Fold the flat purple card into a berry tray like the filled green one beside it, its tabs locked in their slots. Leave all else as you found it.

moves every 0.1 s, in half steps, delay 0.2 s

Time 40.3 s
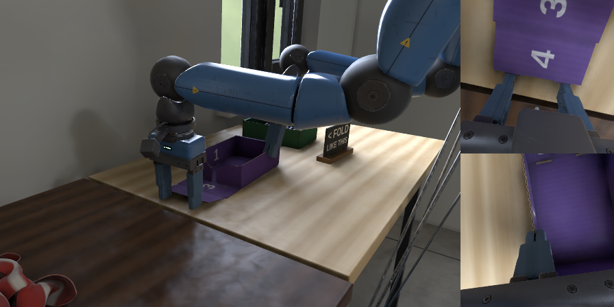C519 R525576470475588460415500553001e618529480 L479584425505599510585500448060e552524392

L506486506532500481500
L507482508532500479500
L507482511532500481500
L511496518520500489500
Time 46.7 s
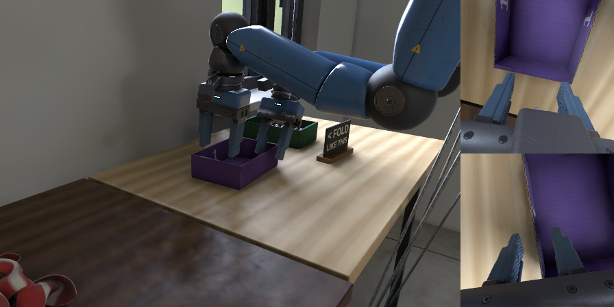C519 R524576470475588460415500552041e617529480 L496565448492599512585513448060e562526396

R534430529525508512500 L504486481517500510500
R547442534531506515500 L504486481517500510500
R554454535533506514500 L505486482517500510500
R552462534530508512500 L504488484516500509500
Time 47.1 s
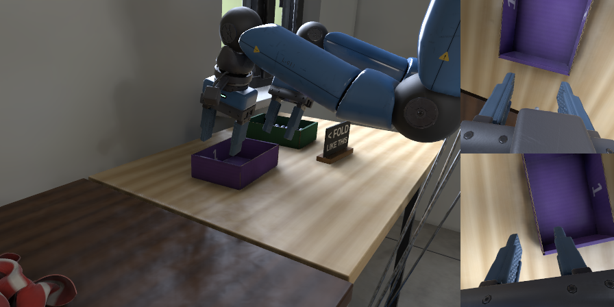C519 R529565474468591472417488555045e624530479 L497562445486596524583525451060e569528389

R531476522518504508500 L501494489510500506500
hold
hold
hold
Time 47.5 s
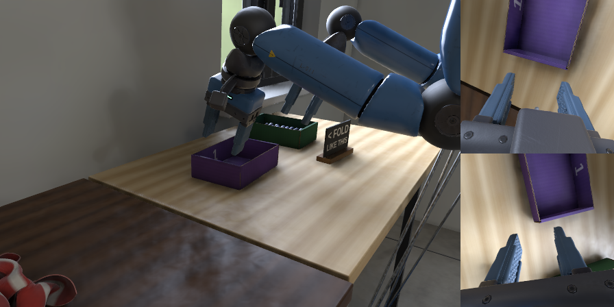C519 R539556481459591492422469554045e638529477 L498560442480592535581535454060e576529384

hold
hold
R503500499
hold
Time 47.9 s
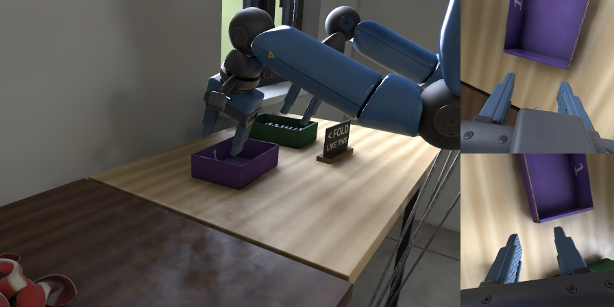C519 R538556481459591493421469554045e638529477 L497560442480592535581535454060e576529384

R501500498
hold
hold
hold
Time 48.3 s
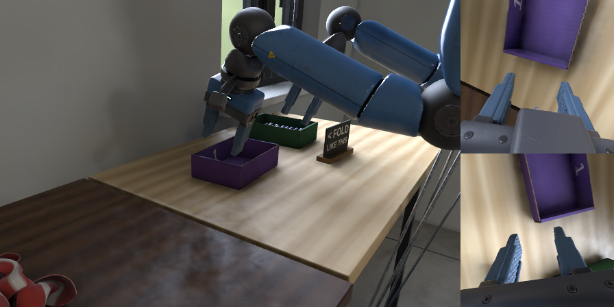C519 R539556481459591493422469554045e638529477 L497560442480592535581535454060e576529384

hold
hold
hold
hold
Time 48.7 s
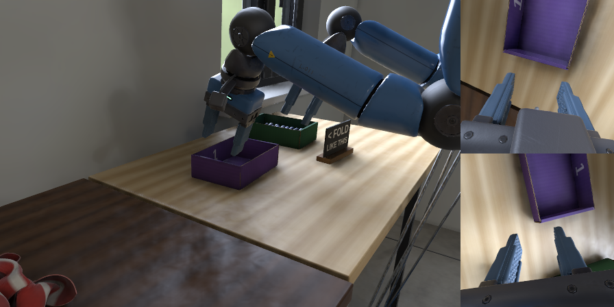C519 R539556481459591493422469554045e638529477 L498560442480592535581535454060e576529384

hold
hold
hold
hold
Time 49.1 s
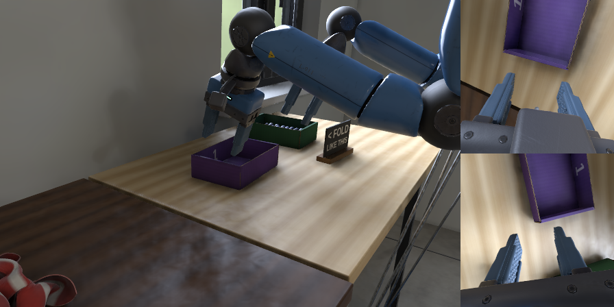C519 R539556481459591493421469554045e638529477 L497560442480592535581535454060e576529384

done
